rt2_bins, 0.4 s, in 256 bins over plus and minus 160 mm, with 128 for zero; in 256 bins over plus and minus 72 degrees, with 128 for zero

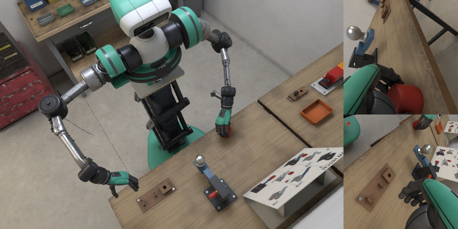R 440 -438 1060, 38 -18 -91, 0 98 -19, 67, tips 14 6 124, 21 88 125, 4 87 125, -13 88 121, -27 88 110. L 392 167 894, 37 12 -92, -29 96 0, 49, tips 16 -16 124, 21 -81 125, 3 -81 126, -12 -74 122, -28 -75 109. Base. Camera 922 -332 2166, -52 21 -83, 53 84 -13

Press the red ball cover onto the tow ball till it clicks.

0 128 128 128 128 128 128 77 128 128 128 128 128 128 128 128 128 128 128 128 128 128 128 139 102 165 128 128 124 162 128 128 128 128 128 128 128 128 128 128 128 128 128 128 128 128 128 128
